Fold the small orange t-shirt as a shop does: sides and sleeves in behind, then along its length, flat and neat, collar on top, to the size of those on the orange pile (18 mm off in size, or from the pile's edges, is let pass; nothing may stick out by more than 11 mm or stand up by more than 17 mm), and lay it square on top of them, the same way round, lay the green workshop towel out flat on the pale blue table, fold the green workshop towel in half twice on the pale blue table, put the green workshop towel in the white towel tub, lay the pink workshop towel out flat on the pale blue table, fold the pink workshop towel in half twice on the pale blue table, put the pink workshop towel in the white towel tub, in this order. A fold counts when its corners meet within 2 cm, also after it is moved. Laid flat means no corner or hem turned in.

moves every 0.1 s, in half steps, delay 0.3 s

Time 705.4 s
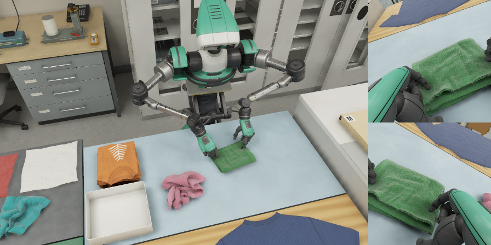C546 R538814503524595518544506410036t515512624i515582625m506543574r490540566l478539559e440759557 L573814520471595491456495590037t515489624i515418625m506457575r490460566l478461559e650742584

R501500502
R500500506501502502500 L501500502503502501500i500500501
R499500509501506502500 L503500503503504501500
R498500511500508500500 L503500503500506500500
R499500515500508500500 L503500503500508500500
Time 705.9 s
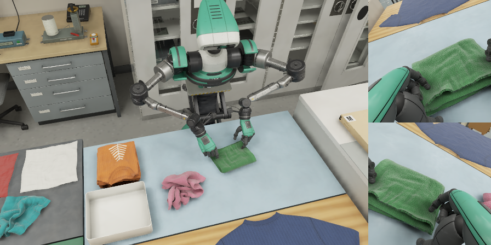C546 R538814503524595518544506410036t515512624i515582625m506543574r490540566l478539559e441759557 L573814520471595492456495590037t515489624i515418625m506457575r490460566l478461559e650742584

R497500516500508500500 L501500504500510500500
R500500517500510500500i499499500 L504500505501510502500e506492511
R498500518500510500500i499499501 L504500505501508502500
R498500518500510500500 L504500505500508500500
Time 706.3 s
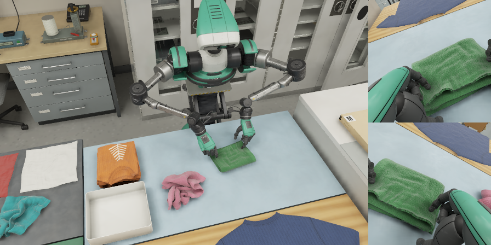C546 R538814506525595517539506408036t515512624i515583625m506543574r490540566l478539559e439759558 L574814521471595493460494592037t515489624i515417625m506457575r490460566l478461559e651742586

R498502518500508500500 L502502506502510499500
R500502517501508502500i500498500 L502500506502510499500
R500500517501510502500 L501500504500510500500
R500500517500510500500 L502502506500508500500i500502500
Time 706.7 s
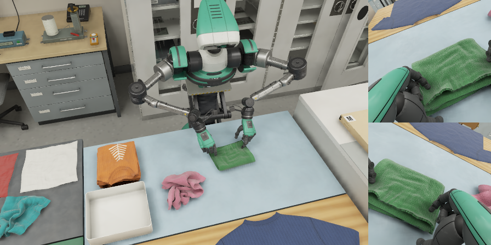C546 R538814509526595515533505406037t515512624i514583626m506543574r490540566l478539559e438759559 L574814522470595495466494594037t515489624i515417625m506457575r490460566l478461559e653740587

R497500516500508500500 L502502506501508502500
R499500513i500498499 L501500504501506502500
R499500509502504499500i501498499 L501500502500504500500
Ri501499499
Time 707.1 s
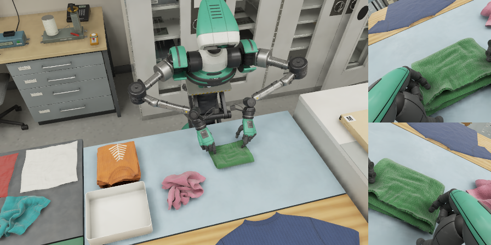C546 R538814512527595513527505404036t515512624i514582626m506543574r490540566l478539559e437760560 L575814523470595497472494596037t515489624i515417625m506457575r490460566l478461559e654741589

hold
hold
Ri500500501
B499500500
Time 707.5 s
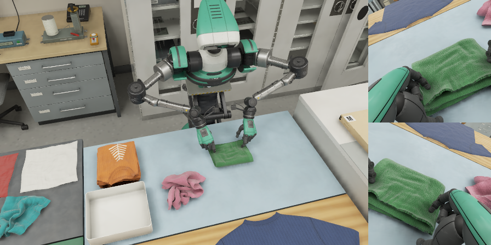C546 R537814514527595513525506403036t515512624i515581625m506543574r490540566l478539559e437760560 L575814523470595498475494597037t515489624i515418625m506457575r490460566l478461559e654741590

Ri500501500 B498500500
B496500500
B495500500
B494500500
B493500500
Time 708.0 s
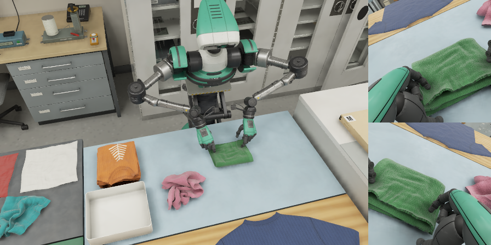C546 R537814514527595513525506403036t515512624i515583625m506543574r490540566l478539559e437760561 L575814524470595498475494597037t515489624i515418625m506457575r490460566l478461559e654741590

Ri499499500 Li499502500 B492500500
B491500500
B491500500
B490500500
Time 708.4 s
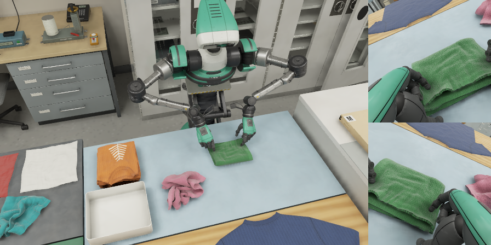C546 R537814517527595513525506403037t515512624i515583625m506543574r490540566l478539559e437760564 L574814526470595498475494597037t515489624i515418625m506457575r490460566l478461559e654741593

Ri500498501 Li500501500 B489500500
B489500500
B489500500
B489500500
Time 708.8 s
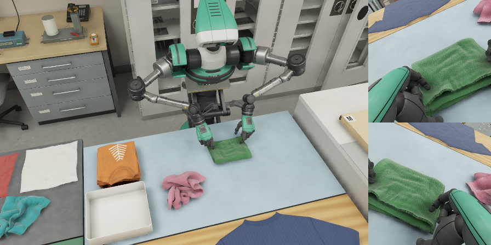C546 R536814521527595513525506403037t515512624i514583625m506543574r490540566l478539559e436760568 L574814530470595498475494597036t515489624i514418625m506457575r490460566l478461559e653741597

Ri501499500 Li501501500 B488500500
B488500500
B489500499
Ri500499499 B489500499
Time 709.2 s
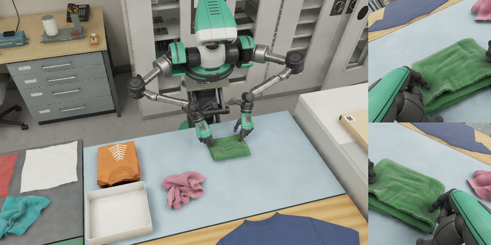C546 R535814525527595513525506403036t515512624i515582626m506543574r490540566l478539559e435760572 L573814535470595498475494597037t515489624i515418625m506457575r490460566l478461559e652741601

B490500500
B490500500
Li499500500 B491500500
Ri499500500 B492500500
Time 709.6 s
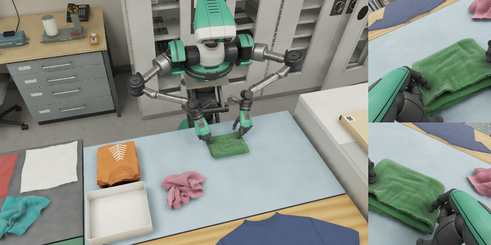C546 R534814530527595513525506403036t515512624i515581625m506543574r490540566l478539559e434760577 L572814539470595498475494597037t515489624i516418625m506457575r490460566l478461559e651741606

B493500500
B494500500
B495500500
B496500500
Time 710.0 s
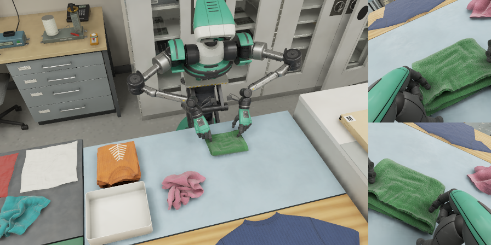C546 R534814533527595513525506403036t515512624i515582625m506543574r490540566l478539559e434760580 L571814542470595498475494597037t515489624i515417625m506457575r490460566l478461559e651741609

hold
Ri501500500
Li500502500
L500502500 B499500500
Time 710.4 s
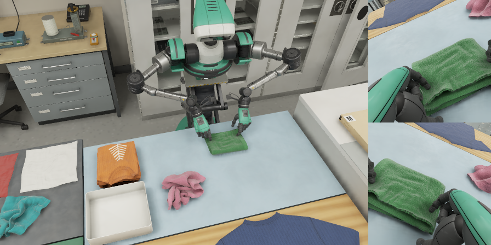C546 R533814535527595513525506403036t515512624i515582625m506543574r490540566l478539559e433760582 L571814544470595498475494597037t515489624i515417625m506457575r490460566l478461559e651741611

Ri500500501 B497500500
B496500500
B495500500
B494500500
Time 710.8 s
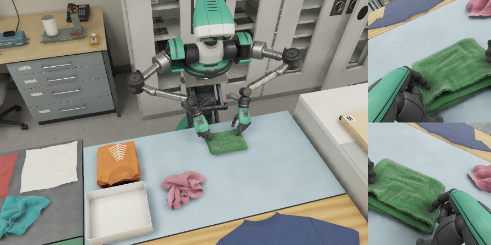C546 R533814535527595513525506403036t515512624i515582625m506543574r490540566l478539559e433760582 L571814544470595498475494597037t515489624i515418625m506457575r490460566l478461559e650741611

B492500500
B492500500
B491500500
Ri500499499 B490500500
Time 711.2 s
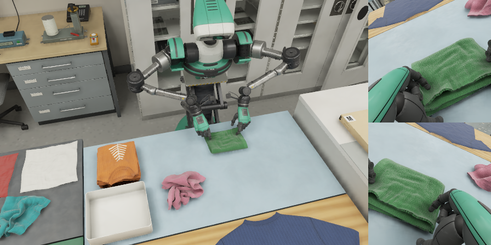C546 R533814537527595513525506403037t515512624i515583626m506543574r490540566l478539559e433760584 L571814547470595498475494597037t515489624i515418625m506457575r490460566l478461559e650741613

Li501501500 B489500500
B489500500
B489500500
Ri499499500 B489500500
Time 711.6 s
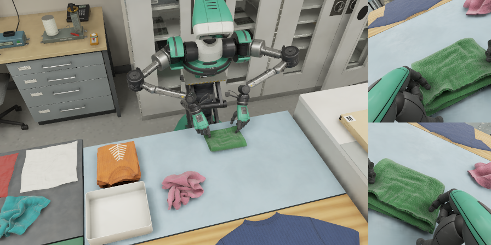C546 R532814541527595513525506403036t515512624i515583625m506543574r490540566l478539559e432760588 L570814551470595498475494597037t515489624i515418625m506457575r490460566l478461559e649741617

B489500500
Li499501499 B489500500
Ri500498500 B488500500
Li499501500 B489500500
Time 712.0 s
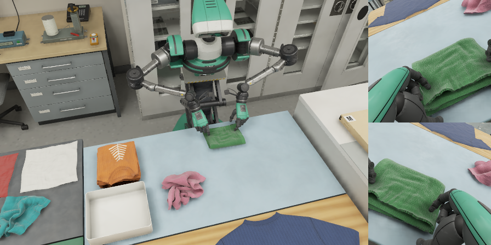C546 R531814545527595513525506403036t515512624i515583625m506543574r490540566l478539559e431760592 L569814555470595498475494597037t515489624i516418625m506457575r490460566l478461559e649741621

B489500500
B490500500
Ri501499501 B490500500
Ri501500501 B492500500
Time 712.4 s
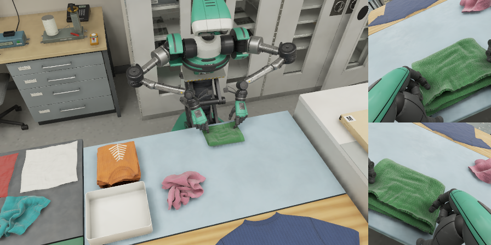C546 R531814550527595513525506403036t515512624i515582625m506543574r490540566l478539559e431760597 L568814560470595498475494597037t515489624i515418625m506457575r490460566l478461559e648741626

B493500500
B494500500
B494500499
B495500499
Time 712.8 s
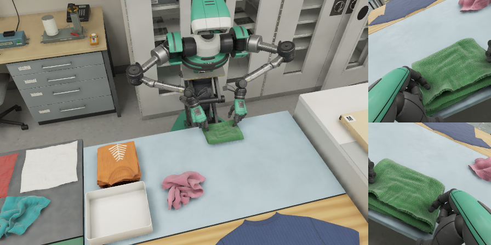C546 R530814553527595513525506403036t515512624i515582626m506543574r490540566l478539559e430760600 L568814563470595498475494597037t515489624i515418625m506457575r490460566l478461559e647741629

hold
Ri499499499 B498500501
B497500500
Li500501501 B490500500
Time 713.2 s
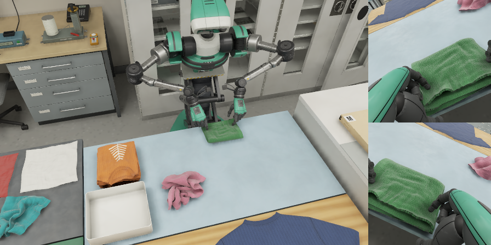C546 R529814555527595513524506403036t515512624i516582626m506543574r490540566l478539559e429760602 L567814565470595498475494597037t515489624i515418625m506457575r490460566l478461559e647741631

B483500500
B480500500
Li500503500 B487500500
hold
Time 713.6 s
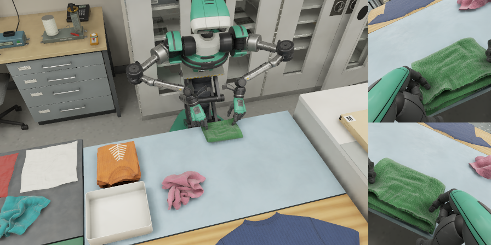C546 R529814558527595513525506403036t515512624i515583625m506543574r490540566l478539559e429760606 L567814567470595498475494597037t515489624i515416626m506457575r490460566l478461559e646741634

R502506493501500502500
hold
hold
Ri500502501 Li500497500
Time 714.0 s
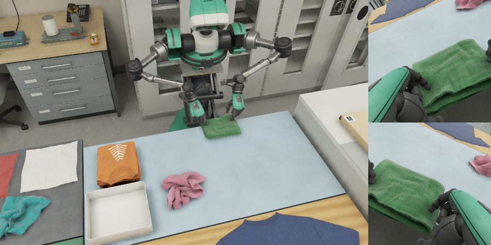C546 R528814562527595513524506403036t515512624i515581625m506543574r490540566l478539559e428760609 L566814572470595498475494597036t515489624i515420626m506457575r490460566l478461559e646741638

hold
Li500498499
hold
Li499498500
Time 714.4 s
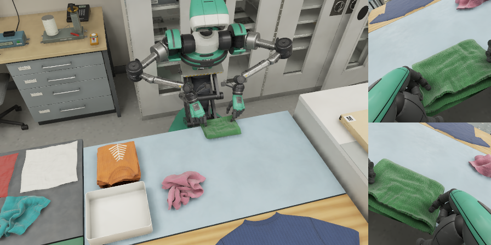C546 R528814562527596512524506403036t515512624i515582626m506543574r490540566l478539559e429760609 L566814571470595498475494597036t515489624i515419626m506457575r490460566l478461559e646741638

Ri501501500 Li499497500
R500500500497500499500 L500500500497500499500
R501502502495500498500 L501502502495500498500
R500504504490500497500i500501499 L500506504489500498500
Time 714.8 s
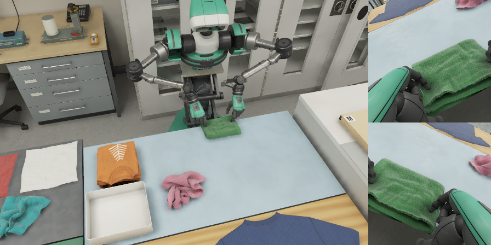C546 R528814562527596512524506403036t515512624i515582626m506543574r490540566l478539559e429760609 L566814571470595498475494597036t515489624i515419625m506457575r490460566l478461559e646741638

R498508507484500497500 L498508505483500495500i500498501
R498510505479500495500i499500500 L498510507479500495500
R498510505476500494500 L498510507476500494500
R498510505476500494500 L498512507476500492500t500497500i500503500m500500499
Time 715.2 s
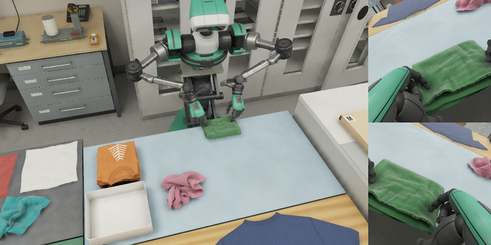C546 R528815562528596506524499403037t515512624i516583625m506543574r490540566l478539559e427761610 L566814572471595491475502597037t515489624i515417625m506457575r490460566l478461559e646742638

R498510505476500494500i500499500 L498512505474500493500t500492499i500509499m500500498r500500498l501500499
R500510504476500494500 L498512505474500493500t500499500i500500499m500500499r500500501l501500500e495522493
R500510504474500493500 L498512507474500493500t500502500i500499500m500500501r500500501e495522493
R500508504474500493500 L498512507474500493500m500500501l500500501e495522491
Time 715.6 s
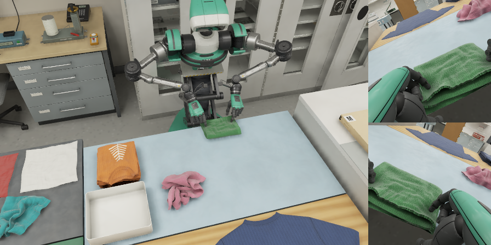C546 R528816563532594490524482405036t515512624i515583625m506543574r490540566l478539559e424764614 L566816572476594475476519595033t515486624i515419625m506457574r490460565l478461559e647747638

R500508504474500493500 L500510504474500493500t500502500
R499508503476500494500t500502500i500498500 L499510503474500493500t500497500i500503500
R498508501475500494500t500507500i500493500m500500499r500500499l501501499 L499508503474500493500t500492500i500508500m500500498r500500498l500500499
R500506500474500493500t500504500i500495500m500500501r500500501l501500500 L498508501474500493500t500497500i500504500m500500501r500499500l501500500
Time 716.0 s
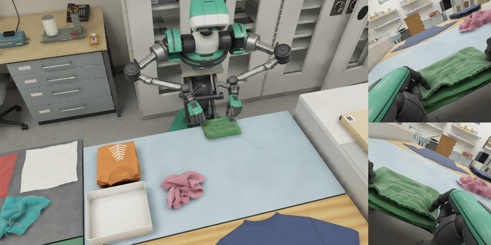C546 R528818563537589474523464410036t515512624i515582625m506543574r490540566l478539559e423768617 L566818573480589458477537590035t515488624i515418625m506457574r490460566l479461560e646751637

R500506500474500493500t500504500i500496500m499500500r499500500 L498508501474500493500t500496500i500505500m501500500r500500499
R501506497474500493500t500501500m500500501r500500501l500500501 L500510500474500493500t500499500i500502500m500500501r500500501
R500506496474502493500i500497500e504518505 L501508497474500493500i500503500e494538500
R500506496474500493500t501506499i501493499m500500499r500500499l500500499 L500506496475502494500t500494499i500508499m500500498r500500499l500500499e494538502
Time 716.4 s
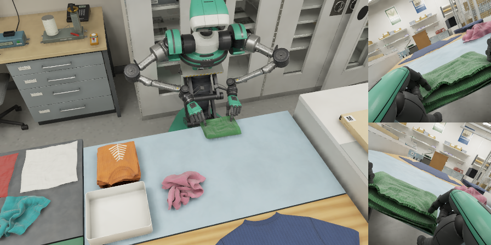C546 R528819563541582459521448417030t515516624i515578625m506543574r490540566l479539559e422772620 L566818572484581443479554582029t515483624i515421625m506457574r490460566l479461559e644757635

R500504496476500494500t500503500i500496500m500501500r499500500l500500499 L502506495476500494500t500499500i500504500m500499500r501500500l499500500
R501506497480500497500t500503500i500496500m500500499r500500499 L500506496479500495500t500497500i500504500m499500500r500500499e494532502
R501502497484500497500t500499501i500499500m500500501r500500501l500500501 L501504497483500495500t500501500i500502500m500500501r500500501l500500501
R501502497490500497500t500502500i500497500 L501504497490500497500t500497500i500504500r499500500l501500500
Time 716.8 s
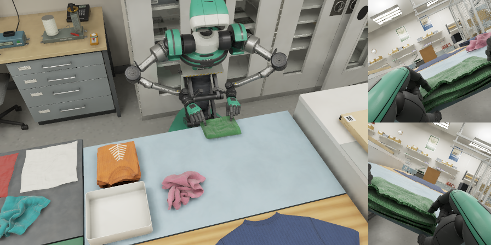C546 R528820562545571446518433428023t515521624i516574625m506544574r490540566l479539559e423776621 L566819571487570430482568571023t515479624i515425625m506456573r490460565l479461559e642764635

Rt500508499i500491499m500500498r500500498l500500499 Lt500492499i501509499m500500498r500500498l501499498
Rt501514497i501486497m500500497r500500497l501500497 Lt500499500i500503500m500500501r499500500l501500500
Rt501511498m500500497r500500497 Lt500504501i500499500m500500501r500500501l500500501
Rt500504500i501494499m500500497r500500497l501501497
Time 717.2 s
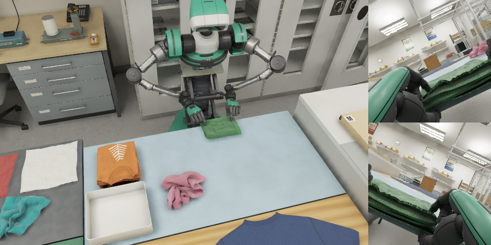C546 R529819561546566440517428433019t515523624i515571625m506543574r490540566l478539559e423778622 L566819570489564424483574565019t515476624i515427625m506456573r490460565l479461559e642767635

Rt500498501i500498500m500500497r500500497 Lt500503500
Rm500500497r500500497l500500498
Ri500499500r500501498l500501498 Li500502500
Rt500498501r500501500l500501500 L500500500
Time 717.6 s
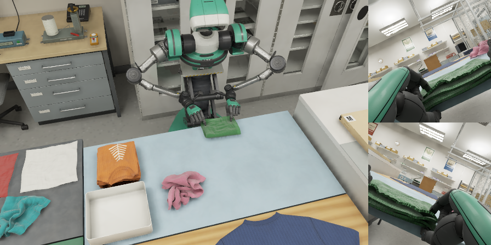C546 R529819561546566440517427433009t516531623i516565624m506544569r490540561l479540556e423778622 L566819570489564424483574565023t515479625i515426625m506456574r490460566l479461560e642767635

Ri500500501m500500501l500500501 Lt500498500
R499502498503500501500t500498501i500501501m500500502r500500502 L501500497503500501500t500494499i500506499m500500499r500500499l500500499
R499500496505500502500i499501500m500500505r500499505l500500502 L501498497505500502500t500500501i500502500m499500500r501500500
R500498496510500503500t499499500i499500500m500500505l500500502 L500496496507500502500t500496499i500507499m500500499r500500499
R500496496511500502500m500500504 L500496496510500503500t500501500i500501500m500500501r500500501l501500500
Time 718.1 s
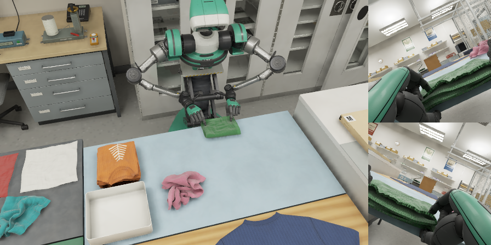C546 R529819561546566441517428433013t515527624i516567625m506543568r490541561l478540555e423778622 L566819570489565425483573566021t515477624i515426625m506456574r490460566l478461560e642767635

R502494493512502504500i500498500r500500502l500500502 L502494495511500502500t500498500i500503500
R502494493512500504500t500503500r500500501l501499503 L502494495512500504500t500493499i501508499m500500499r500500499l500500499
R502494495514500503500t501507499i501494499m500500499r500500499l501499501 L502494495512500504500t501486497i502515497m500500497r500500497l500500497
R500494496514500503500t501513497i501489497m500500497r500500497l501500498 L500494496512500504500t501484496i502517496m500500497
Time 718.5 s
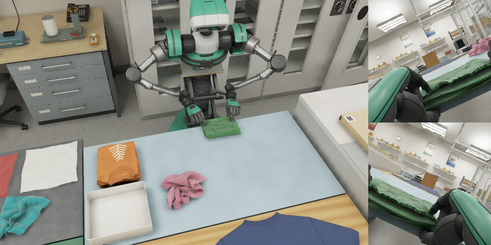C546 R529819560544571445518433428015t515526624i515568626m507543573r490540566l478540557e423776621 L566819570488569429482569570018t515476624i515428625m506457574r490460566l479461559e643765636

R501494497512500504500t501516495i502484495m500500497 L501496497513500501500t501488497i501514496m500500497r500500497l501499497
R501496497512500504500t501513496i502485496m500500497r500500497l500500497 L501496497511500502500t500492498i501512496m500500497r500500497
R501496497511500502500t501510497i502487496m500500497r500500497l500500498 L501496497511500502500t500492498i501512496m500500497r500500497l501499498
R501496497511500502500t501510497i502487496m500500497r500500497l500500498 L501498497511500502500i502512497m500500497r500500497l500500498e504484500
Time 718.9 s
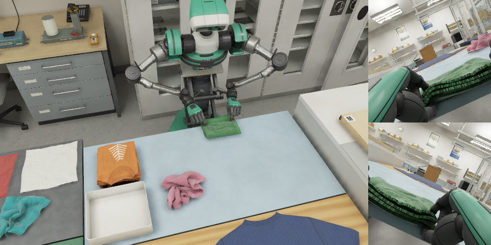C546 R529818559543576451520440423002t516536623i516563624m507543571r490540564l479540557e423774620 L566817569486574434481563575001t516463622i516437624m506457571r490460563l479461556e644763637

R501498497511500502500t501511497i502487496m500500497r500500497l501501498 L501498497511500502500t501492498i502512497m500500497l500500498
R501498497511500502500m500500497r500500497l501501498 L501498497510500503500t501491497i502513496m500500497r500499497l500500498
R501498497511500502500t501512496i502486496m500500497l500501498 L499498498510500503500i501513496m500500497l500499498
R501498497510500505500r500501498l500500498 L499498498510500503500t500490497i501514496m500499498
